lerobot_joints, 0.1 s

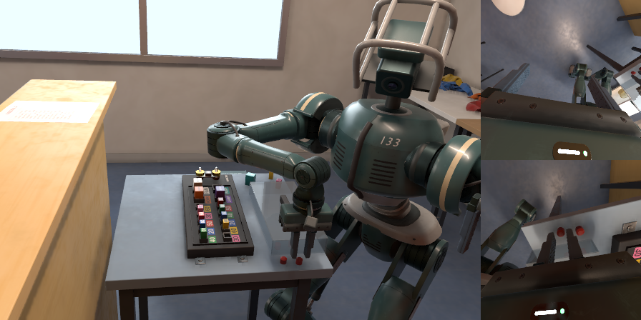R joints 87 13 -85 107 -91 95 36, 358 21 34, 0 0 -100, 84 -54 0, 22. L joints -11 126 26 91 126 -99 16, 392 408 261, 0 0 -100, 0 -100 0, 110. Torso joints 253. Base. Camera 1020 497 620, -62 -66 -41, -75 66 6
{"right_j1.pos": 87.1, "right_j2.pos": 13.0, "right_j3.pos": -84.7, "right_j4.pos": 106.7, "right_j5.pos": -91.4, "right_j6.pos": 95.0, "right_j7.pos": 36.2, "right_grip.pos": 20, "left_j1.pos": -11.5, "left_j2.pos": 125.7, "left_j3.pos": 26.4, "left_j4.pos": 91.4, "left_j5.pos": 125.7, "left_j6.pos": -99.3, "left_j7.pos": 16.5, "left_grip.pos": 100, "t1.pos": 253.4, "forward.pos": 0.0, "left.pos": 0.0, "turn_left.pos": 0.0}

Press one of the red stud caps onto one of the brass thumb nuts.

{"right_j1.pos": 86.0, "right_j2.pos": 13.1, "right_j3.pos": -85.8, "right_j4.pos": 106.8, "right_j5.pos": -92.8, "right_j6.pos": 94.1, "right_j7.pos": 36.2, "right_grip.pos": 20, "left_j1.pos": -11.5, "left_j2.pos": 125.7, "left_j3.pos": 26.4, "left_j4.pos": 91.5, "left_j5.pos": 125.7, "left_j6.pos": -99.3, "left_j7.pos": 16.5, "left_grip.pos": 100, "t1.pos": 253.5, "forward.pos": -0.1, "left.pos": 0.0, "turn_left.pos": 0.0}
